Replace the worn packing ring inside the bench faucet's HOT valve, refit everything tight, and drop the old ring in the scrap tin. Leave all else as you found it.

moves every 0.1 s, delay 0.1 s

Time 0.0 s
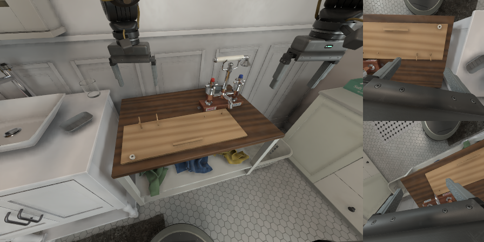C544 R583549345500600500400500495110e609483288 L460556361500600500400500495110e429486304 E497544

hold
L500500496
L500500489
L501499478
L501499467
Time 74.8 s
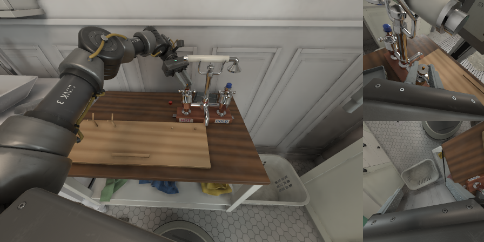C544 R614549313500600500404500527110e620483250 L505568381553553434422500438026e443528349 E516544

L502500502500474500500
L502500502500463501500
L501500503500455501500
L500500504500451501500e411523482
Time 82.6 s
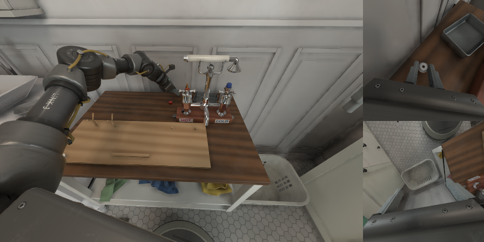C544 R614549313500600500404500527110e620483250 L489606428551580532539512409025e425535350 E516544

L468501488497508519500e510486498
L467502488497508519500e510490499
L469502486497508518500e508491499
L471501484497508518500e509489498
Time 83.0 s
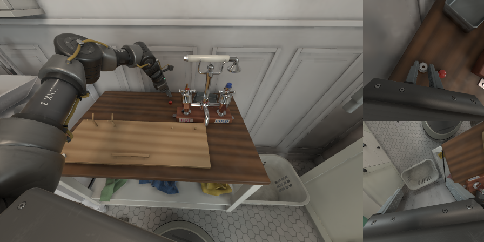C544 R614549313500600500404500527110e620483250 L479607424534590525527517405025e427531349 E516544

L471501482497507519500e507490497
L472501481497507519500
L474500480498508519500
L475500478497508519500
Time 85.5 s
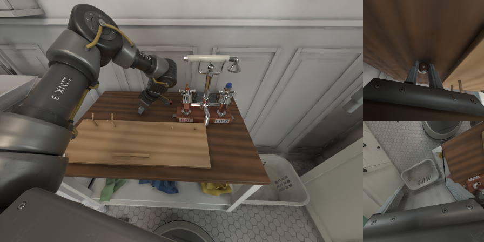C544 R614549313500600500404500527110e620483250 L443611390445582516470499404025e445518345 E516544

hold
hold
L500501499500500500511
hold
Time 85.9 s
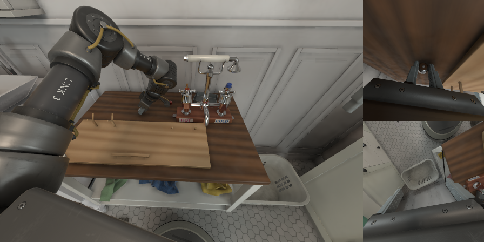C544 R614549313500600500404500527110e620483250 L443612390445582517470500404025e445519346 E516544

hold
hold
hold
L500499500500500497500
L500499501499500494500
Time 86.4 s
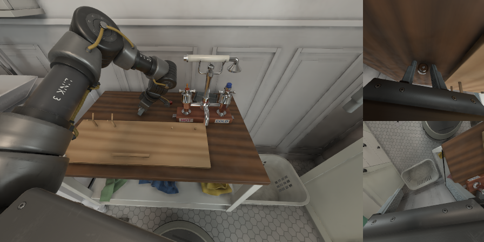C544 R614549313500600500404500527110e620483250 L443612389445582517470499404036e445519346 E516544

L499498501497501490500
L499499500496501486500
L499499500495501482500
L500500500494500480500e450503498
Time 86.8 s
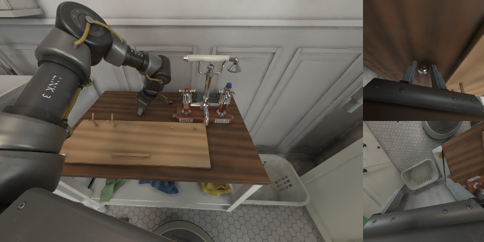C544 R614549313500600500404500527110e620483250 L443612390455588514470500405036e437516345 E516544

L499501500493500479500
L499502500493500479500
L499502500493500479500e454514495
L500501500494500479500
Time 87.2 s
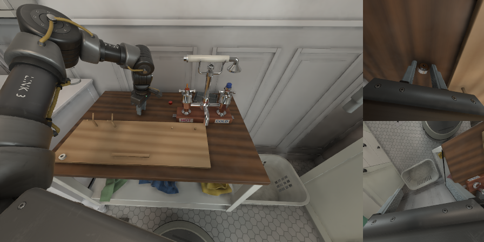C544 R614549313500600500404500527110e620483250 L443612390484599505469500405036e415519343 E516544

L499501500494500480500
L499500500493500480500
L499499500493500479500
L500498500493500479500
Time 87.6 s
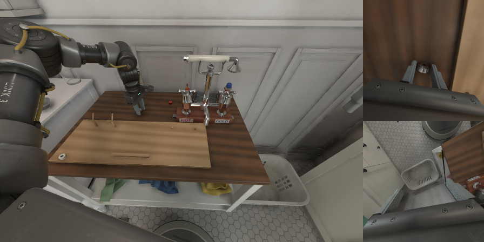C544 R614549313500600500404500527110e620483250 L443612390507600498470500405036e405524342 E516544

L499498500494500479500
L500498500494500480500
L500499500493500480500
L500499500493500479500
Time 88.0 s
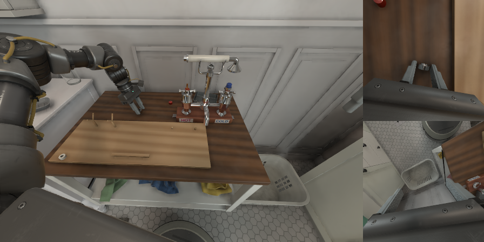C544 R614549313500600500404500527110e620483250 L442611390537592489470501405036e394531339 E516544

L499498500493500479500
L499498500494500479500
L499498500494500479500
L500499500493500480500
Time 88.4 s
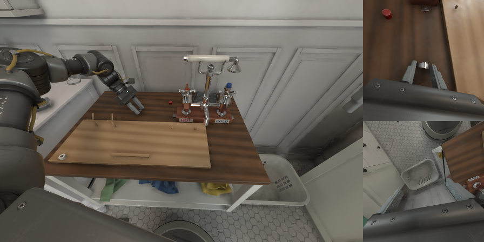C544 R614549313500600500404500527110e620483250 L442611390561577481470501405036e390539338 E516544

L500500500493500481500
L500501500494500483500
L499502500496500487500
L499501500498500491500
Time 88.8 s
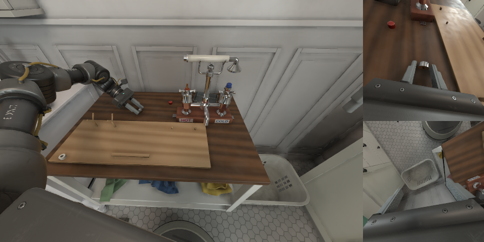C544 R614549313500600500404500527110e620483250 L442611390577558475470500405036e390547339 E516544

L500501499499500495500
hold
hold
hold
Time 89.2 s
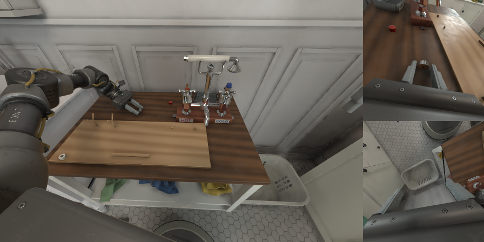C544 R614549313500600500404500527110e620483250 L442611390581553475470501405036e390549339 E516544

L501500500
L502500500500500500474
hold
hold
hold
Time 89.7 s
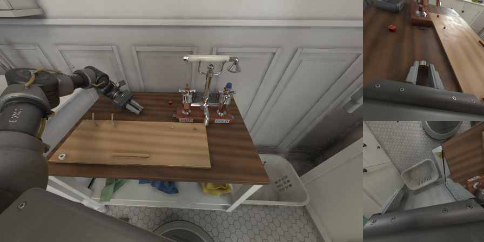C544 R614549313500600500404500527110e620483250 L442611390581553475470501405025e390549339 E516544

L500499500
L500495500500500501500
L500492499501500503500
L500493499503500508500
L499496500504500513500
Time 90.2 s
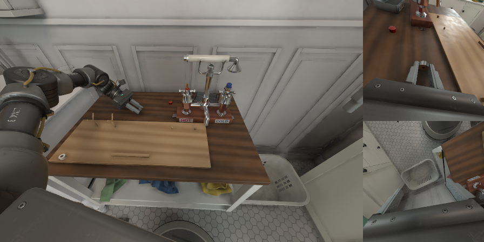C544 R614549313500600500404500527110e620483250 L442610390580554475470500405025e389547339 E516544

L498499500505500517500
L498500501506500520500
L498500500507500521500
L499500500507500521500
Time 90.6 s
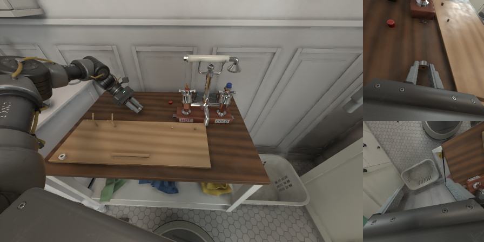C544 R614549313500600500404500527110e620483250 L442609390567571479470500405025e390540338 E516544

L498500500506500520500
L499500500506500520500
L498500500506500520500
L498500500507500520500
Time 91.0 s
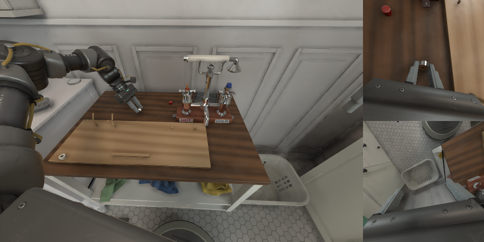C544 R614549313500600500404500527110e620483250 L441609390546588486470500405025e393531338 E516544

L498500500507500520500
L499500500507500520500e519490506
L499500500506500520500
L499500500506500520500
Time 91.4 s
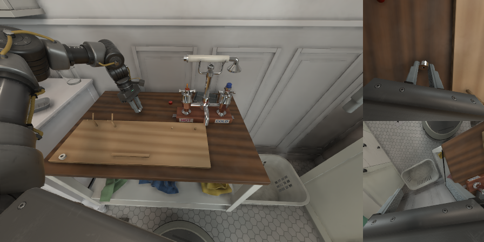C544 R614549313500600500404500527110e620483250 L440610390520598494470501405025e399525340 E516544

L499500500506500520500
L499500500507500520500
L499500500507500521500
L498500500507500521500e539489507
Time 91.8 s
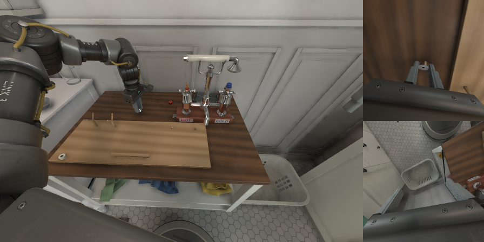C544 R614549313500600500404500527110e620482250 L440610390494600503470501405025e408521342 E516544

L499500500506500520500
L499500500506500520500
L499500500506500519500
L499500500506500517500e539499504
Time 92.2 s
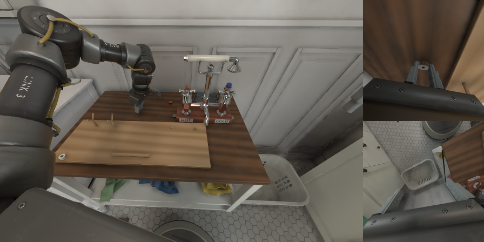C544 R614549313500600500404500527110e620483250 L439610390467594511470500405025e423518345 E516544

L499499500504500513500
L499499500503500509500
hold
hold
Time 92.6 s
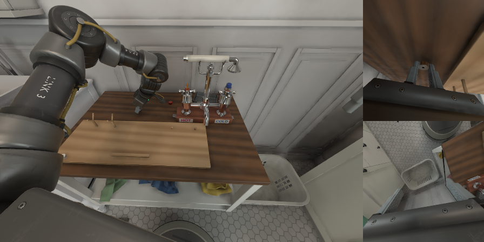C544 R614549313500600500404500527110e620483250 L439610390451585516469500405025e435519346 E516544

hold
hold
hold
L500502499
L500503499
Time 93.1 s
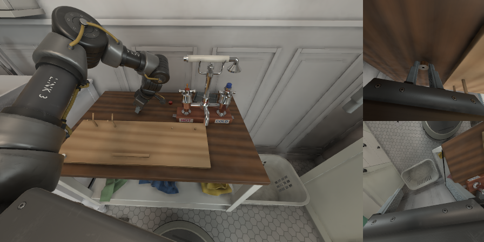C544 R614549313500600500404500527110e620483250 L439610390450585517469501405025e435519346 E516544

L500504500
L500504500
L500504500
L500504500
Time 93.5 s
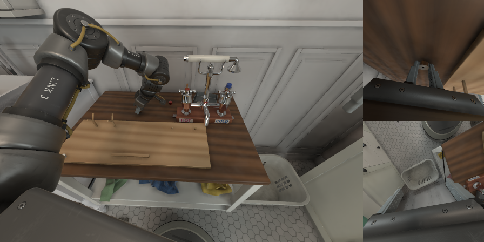C544 R614549313500600500404500527110e620483250 L439611390450585517469501405025e436520346 E516544

hold
L500500500
hold
hold
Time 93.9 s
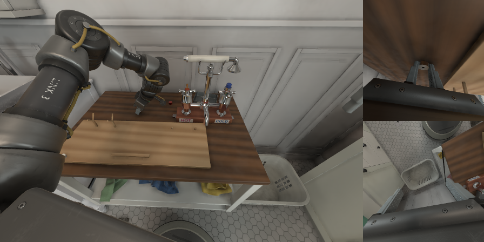C544 R614549313500600500404500527110e620483250 L439612390450585517469501405025e436520347 E516544

hold
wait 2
L500500500500500500515
hold
hold
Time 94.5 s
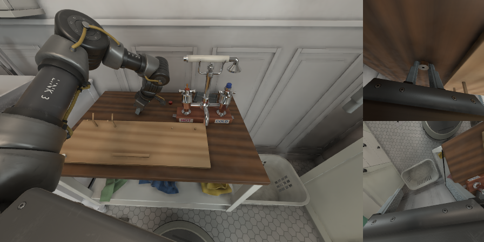C544 R614549313500600500404500527110e620483250 L439612390450585517469501405033e436520347 E516544

hold
hold
L500496500
L500489500
L501479499499499496500
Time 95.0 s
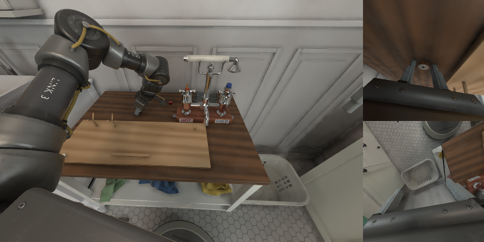C544 R614549313500600500404500527110e620483250 L439611390450585517469501405040e436519346 E516544

L503470499499497490500
L506463499499496484500
L509460498498496481500
L512460498498496480500
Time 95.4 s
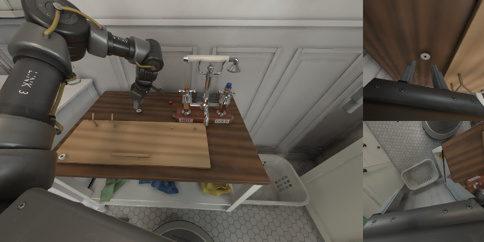C544 R614549313500600500404500527110e620483250 L441600390462591514473504404040e429513343 E516544

L515462498498496480500e474477483
L519464498498495479500e478478483
L520466497498495479500
L523469497498495479500
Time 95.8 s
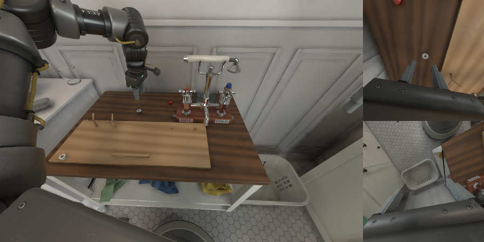C544 R614550313500600500404500527110e620483250 L448584389491599510481508402040e416503335 E516544

L525471497498496480488
L528473497498496480500
L530475497498496479500
L532477496498495479500
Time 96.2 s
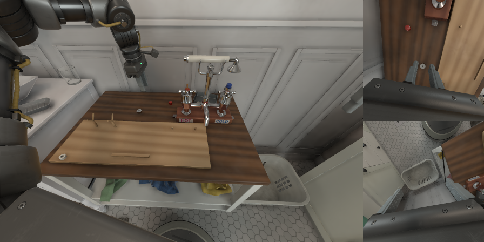C544 R614550313500600500404500527110e620483250 L457574388513599508488510401028e410502333 E516544

L533480496497495479500
L536482496498496479500
L538484496498496479500
L541486495498496479500
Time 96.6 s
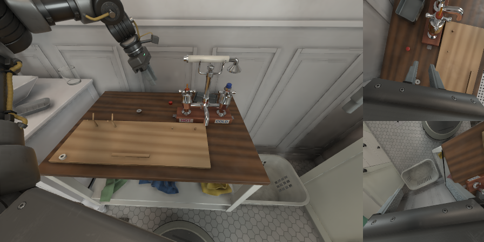C544 R614550313500600500404500527110e620483250 L472566386543590507498509400028e401508333 E516544

L542487495498495479500
L545489495498496479500
L547491495498496479500
L548493495498496479500
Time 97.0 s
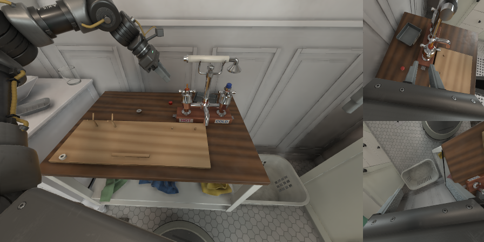C544 R614550313500600500404500527110e620483250 L487562385562578508505506400028e398514335 E516544

L548496494498495479500
L541503495498496481500e495529508
L529512496499496483500
L516518498499498488500
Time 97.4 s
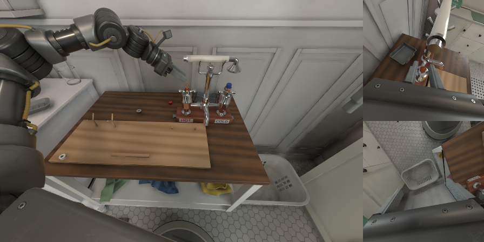C544 R614549313500600500404500527110e620483250 L503561383580560510511501401028e396525339 E516544

L506519499
L501514500
hold
hold
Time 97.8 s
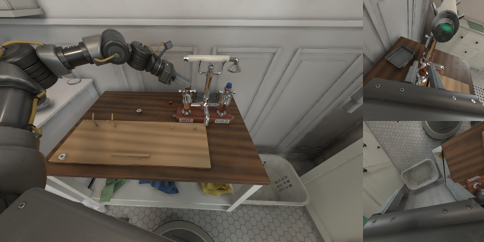C544 R614549313500600500404500527110e620483250 L506567383584553511513500401028e395533340 E516544

hold
L500501500
hold
hold
hold
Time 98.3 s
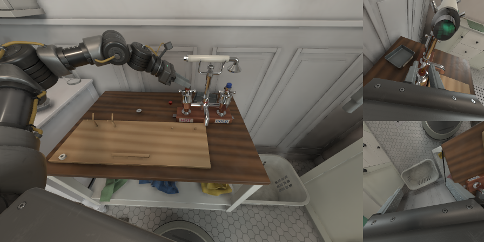C544 R614549313500600500404500527110e620483250 L506567383584553511513500401028e394533340 E516544

L500501500
hold
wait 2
L500503499
L500506499
